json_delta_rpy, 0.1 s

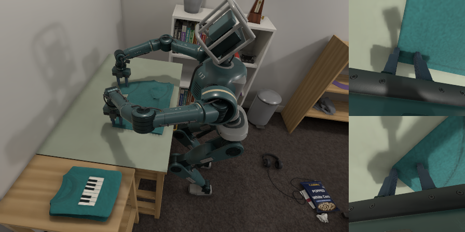R 610 -197 14, 1 1 -100, -100 0 -1, 42. L 531 157 14, 0 0 -100, -100 0 0, 31. Base. Camera 204 852 826, 2 -71 -71, -99 -12 9

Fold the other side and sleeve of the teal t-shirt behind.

{}
